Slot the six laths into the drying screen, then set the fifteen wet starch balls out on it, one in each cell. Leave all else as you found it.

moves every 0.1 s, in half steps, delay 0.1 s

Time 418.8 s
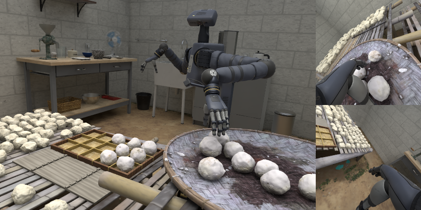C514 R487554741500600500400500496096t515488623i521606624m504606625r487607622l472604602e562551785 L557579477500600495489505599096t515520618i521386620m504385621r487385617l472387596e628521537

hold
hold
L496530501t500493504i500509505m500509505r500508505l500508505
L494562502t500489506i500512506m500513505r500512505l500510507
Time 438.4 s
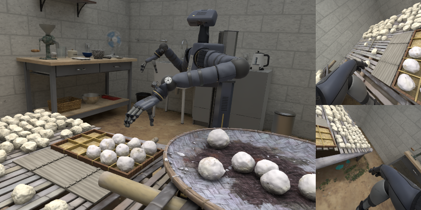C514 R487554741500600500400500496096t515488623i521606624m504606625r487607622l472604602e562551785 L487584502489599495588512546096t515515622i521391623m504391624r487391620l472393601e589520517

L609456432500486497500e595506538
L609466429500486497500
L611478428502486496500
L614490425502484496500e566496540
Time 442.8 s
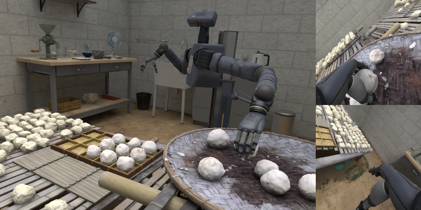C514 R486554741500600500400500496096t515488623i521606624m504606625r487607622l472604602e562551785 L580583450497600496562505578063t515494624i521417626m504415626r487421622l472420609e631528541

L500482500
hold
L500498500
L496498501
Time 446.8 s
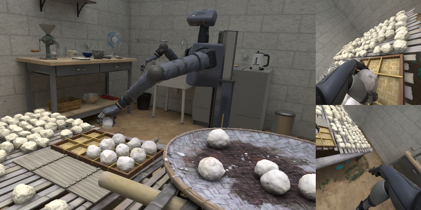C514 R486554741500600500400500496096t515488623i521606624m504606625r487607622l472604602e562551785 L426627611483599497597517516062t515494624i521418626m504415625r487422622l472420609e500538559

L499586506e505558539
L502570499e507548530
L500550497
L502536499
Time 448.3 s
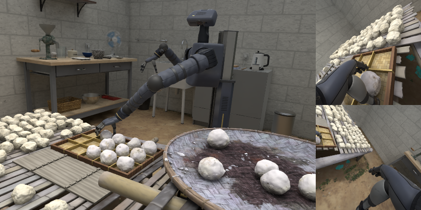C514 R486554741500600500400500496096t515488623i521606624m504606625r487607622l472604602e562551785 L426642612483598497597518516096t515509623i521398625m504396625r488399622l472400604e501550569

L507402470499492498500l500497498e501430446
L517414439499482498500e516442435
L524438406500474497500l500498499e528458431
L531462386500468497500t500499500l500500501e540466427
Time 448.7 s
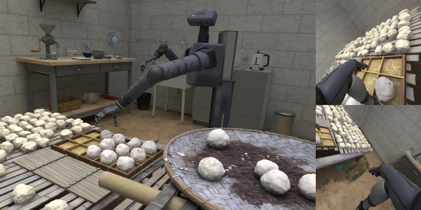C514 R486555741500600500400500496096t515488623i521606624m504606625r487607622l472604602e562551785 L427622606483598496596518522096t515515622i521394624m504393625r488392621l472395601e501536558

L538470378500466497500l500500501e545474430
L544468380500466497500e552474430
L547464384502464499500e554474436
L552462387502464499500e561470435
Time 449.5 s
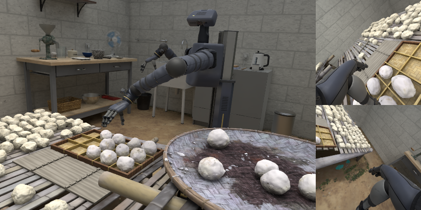C514 R486554741500600500400500496096t515488623i521606624m504606625r487607622l472604602e562551785 L448605556489599491573514566096t515513622i521395624m504393625r488392621l472394601e525524529

L569456397500466497500
L572454400500466500500
L573456401500466500500
L574456403502466499500
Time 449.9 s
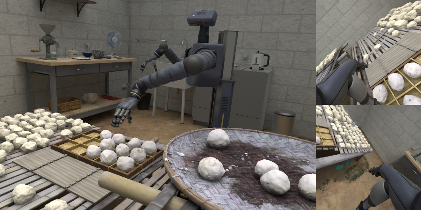C514 R486554741500600500400500496096t515488623i521606624m504606625r487607622l472604602e562551785 L463596533492599489554513583096t515513622i521395624m504393625r488392621l472395602e543520519

L577456403500466497500
L581458405500466497500
L584460406502466499500
L585462407502466499500
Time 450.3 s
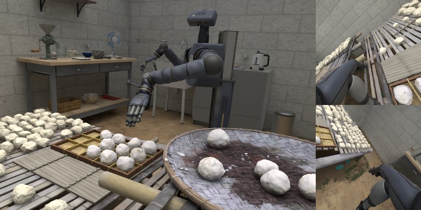C514 R486554741500600500400500496096t515488623i521606624m504606625r487607622l472604602e562551785 L480586512496599488531512594096t515513622i521395624m504393625r488392621l472395602e563518515

L586466409502466499500
Re499500498 L588468408500466500500e575508506
L592472410500464500500
L594478413502464499500
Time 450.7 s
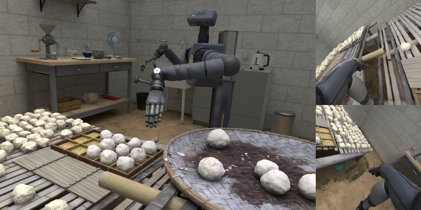C514 R486554741500600500400500496096t515488623i521606624m504606625r487607622l472604602e562551785 L499578492499599489506511599096t515513622i521395624m504393625r488392621l472395602e581519515

L598486415502464499500
L600492416500464500500
L604496418500464500500e549512515
L606498421500464500500
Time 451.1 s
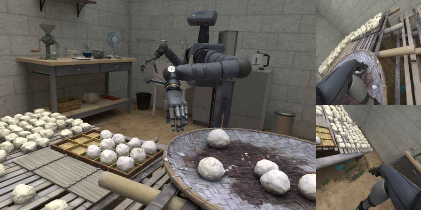C514 R486554741500600500400500496096t515488623i521606624m504606625r487607622l472604602e562551785 L520575473502600491479509597096t515513622i521395624m504393625r488392621l472395602e593520518

L608500425503464500500
L609498429501464502500
L614498435500464500500e530506513
L618500440500464500500e527508512
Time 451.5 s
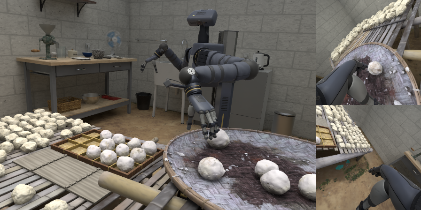C514 R486554741500600500400500496096t515488623i521606624m504606625r487607622l472604602e562551785 L544575457503600493454507588096t515513622i521395624m504393625r488392621l472395602e602522521

L619500444500464500500e524506512
L618500447500464500500e516504508
L623500454500464500500
L622500459500466500500
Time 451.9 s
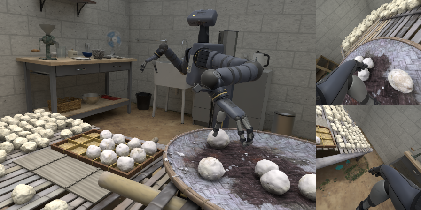C514 R486554741500600500400500496096t515488623i521606624m504606625r487607622l472604602e562551785 L570575445504600495432506573096t515513622i521395624m504393625r488392621l472395602e607523523

L614504468500468500500
L596510474500472500500
L561522484500482500500
L526530491
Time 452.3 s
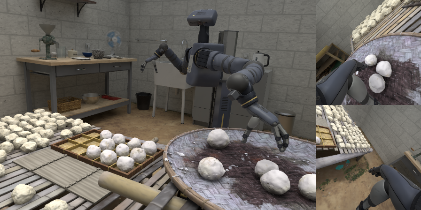C514 R487554741500600500400500496096t515488623i521606624m504606625r487607622l472604602e562551785 L594576437505600497416505554096t515513622i521395624m504393625r488392621l472395602e609523524

L508522497499498498500
hold
hold
hold
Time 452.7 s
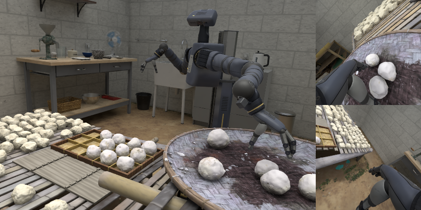C514 R486554741500600500400500496096t515488623i521606624m504606625r487607622l472604602e562551785 L598580436505600497414506551096t515513622i521395624m504393625r488392621l472395602e608524524

hold
L502530499t500497501i500504501m500504500r500505500l500504502
L502560499t500489502i500512501m500511501r500513500l500509505
L500576497t500487502i500512501l500510505
L499578498t500483501i501508499m500513500r500513500l500511504
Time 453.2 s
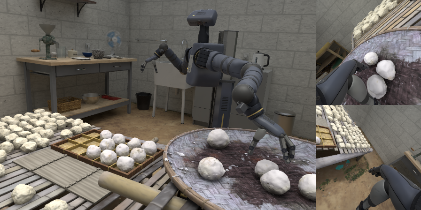C514 R486554741500600500400500496096t515488623i521606624m504606625r487607622l472604602e562551785 L598587436505600497414506551096t515510623i520400626m504397625r488398621l473401605e607526523

L498562501t500486500i501508499m500512500r500513500l500511503e486528498
L500540503t500487500i500510500m500512500r500513500
L501520502t500493500i500513500m500512500r500511500l500506500
L500510500501500502500t499496500i500501500m501500500r500502500l500500499
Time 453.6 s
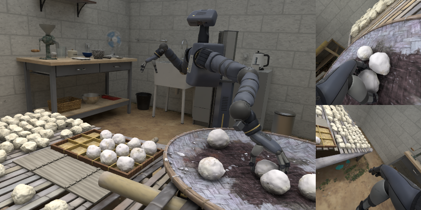C514 R486554741500600500400500496096t515488623i521606624m504606625r487607622l472604602e562551785 L598599436505600497414506551069t516495624i521411625m504410625r488414621l473414609e604531523

Lt499490500i500502500m501500500l500499500
Lt499485500i499504500m500501500
Lt500484500i499507500r500502500
Lm500504500
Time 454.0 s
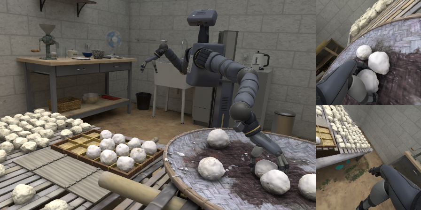C514 R486555741500600500400500496096t515488623i521606624m504606625r487607622l472604602e562551785 L598600436505600497414505552067t515493624i522412625m504411625r487415621l472414609e603531523

L503506500l500501500
L503500500t500487499
L503486500i500507500
L503464500
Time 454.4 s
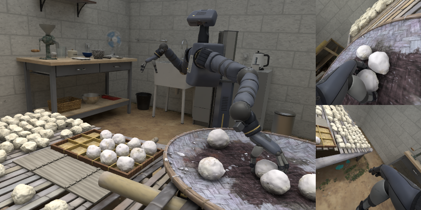C514 R486555741500600500400500496096t515488623i521606624m504606625r487607622l472604602e562551785 L598600436504600497414505552064t516491624i521413625m504411625r487415621l472415609e604531523

L503430500t500487499
L500406503
L497400502m500504499r500503500l500501500
L498418501
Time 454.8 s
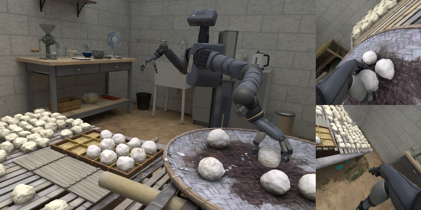C514 R487554741500600500400500496096t515488623i521606624m504606625r487607622l472604602e562551785 L598584436504600497414505551063t516491624i522413625m504411625r487415621l472416609e607527524

L500458500t500487499i499507500
Lm500504500r501503500
hold
hold
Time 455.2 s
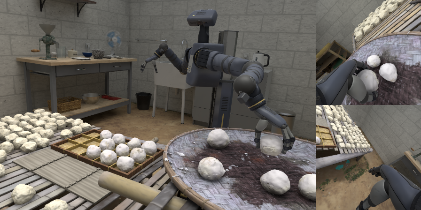C514 R486554741500600500400500496096t515488623i521606624m504606625r487607622l472604602e562551785 L598577436504600497414505551063t516491624i521414625m504412625r487415621l472417610e609523524

L473498508500508500500
L443498518499516498500
L413498528499526498500
L392498537499532498500
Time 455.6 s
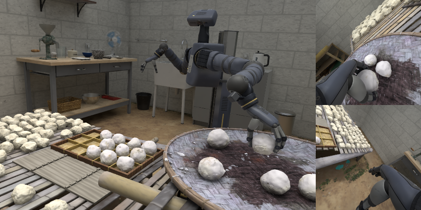C514 R487554741500600500400500496096t515488623i521606624m504606625r487607622l472604602e562551785 L590577438505600496419506558062t516490624i521414625m504412625r487415622l472417609e609523524

L381498546499536498500e497506500
L377500554500538500500
L378498558500538500500m500504500r500503500
L381498561499538498500
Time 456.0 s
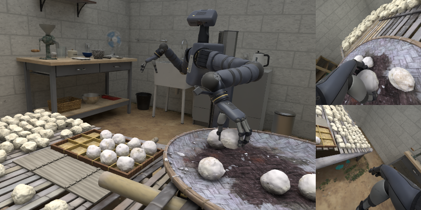C514 R486554741500600500400500496096t515488623i521606624m504606625r487607622l472604602e562551785 L564577449504600494438507578062t516490624i521414625m504412625r487415622l472417609e609524524

L384498566500540500500
L385498570500540500500t500486499
L389498575500538500500e470502487
L390498577500538500500r501503500
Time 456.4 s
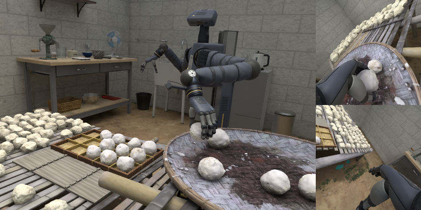C514 R486554741500600500400500496096t515488623i521606624m504606625r487607622l472604602e562551785 L539577463504600492463509593062t516490624i521414625m503412625r487416622l472417609e604522521

L391502578498538501500
L394506581498538501500
L398512583500538500500
L400520584499538498500
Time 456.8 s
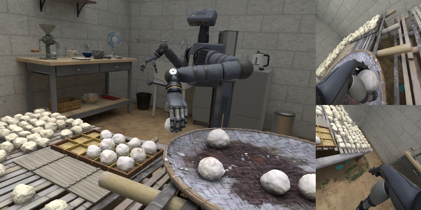C514 R486554741500600500400500496096t515488623i521606624m504606625r487607622l472604602e562551785 L515578480501599490491510599062t516490624i521414625m503412625r487416622l472417609e594521518

L400526584497538500500
L400530584498538501500
L400534584498538501500
L403536584500536500500
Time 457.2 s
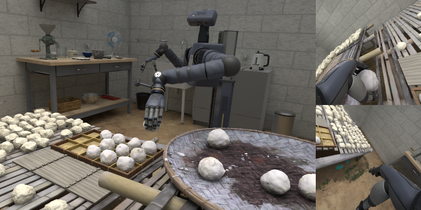C514 R486554741500600500400500496096t515488623i521606624m504606625r487607622l472604602e562551785 L493584499498599488519512597062t516490624i521414625m503412625r487416622l472417609e579519515

L405538583500536500500
L406540582500536503500
L406542582500536503500e403502514
L405542583498536501500e403502521
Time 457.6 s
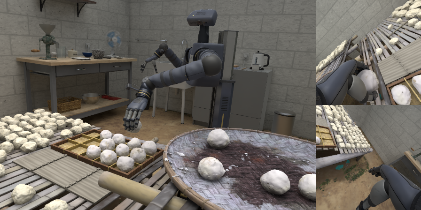C514 R486554741500600500400500496096t515488623i521606624m504606625r487607622l472604602e562551785 L472594517495599489545513589062t516490624i521414625m503412625r487416622l472417609e559519515

L406542584498536501500e403508529
L411544588498536501500e410516534
L411542588500536503500e412516540
L412542590500536503500
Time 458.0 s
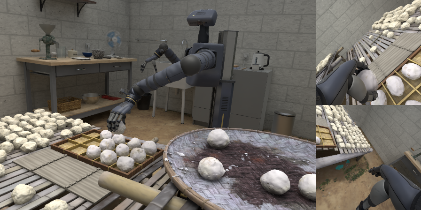C514 R486554741500600500400500496096t515488623i521606624m504606625r487607622l472604602e562551785 L452603535491599490567514573062t516490624i521414625m503412625r487416622l472417609e538521521

L416540592500536503500
L420538596500538503500
L423536600500538503500e428522560
L424534601498536504500
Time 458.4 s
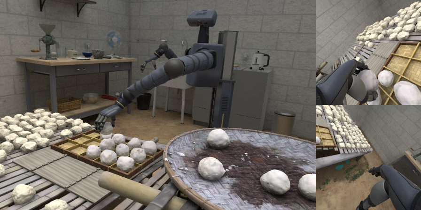C514 R486554741500600500400500496096t515488623i521606624m504606625r487607622l472604602e562551785 L434613556488599492584515552062t516490624i521414625m503412625r487416622l472417609e521526532

L427528606498536504500
L434530608500536503500
L440538599500534503500e450532573
L452556585500530503500e458540577
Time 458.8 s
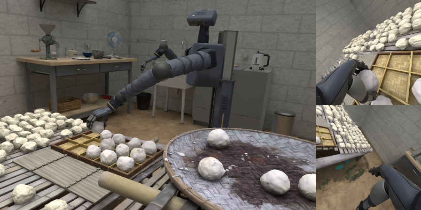C514 R486554741500600500400500496096t515488623i521606624m504606625r487607622l472604602e562551785 L418620579484599496595516527062t516490624i521414625m503412625r487416622l472417609e507532547

L470574553500518503500e475556567
L487588523500508500500e493568556
L498584504e501564544
L500568497e504552538
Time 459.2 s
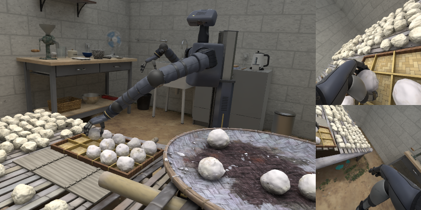C514 R486555741500600500400500496096t515488623i521606624m504606625r487607622l472604602e562551785 L413637590484599497598516515062t516490624i521414625m503412625r487416622l472417609e501543562

L502550496e505540529
L502534499e504530525
L500518500e504516515
Lm501504500e501508504
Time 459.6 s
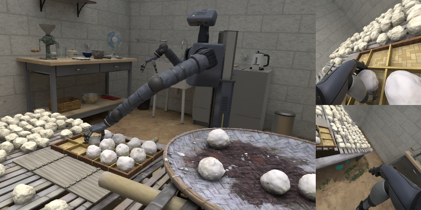C514 R486554741500600500400500496096t515488623i521606624m504606625r487607622l472604602e562551785 L413647589483599497597517515061t516490624i521414625m503412625r487416622l472417609e502552569

hold
Li500507500l500501500
Lt499488499i500506500l500500499
L500502497t499499501i500497500m500496499r500494500l500492498
L498498497t499516499i499481497m500483497r500483499l500484495
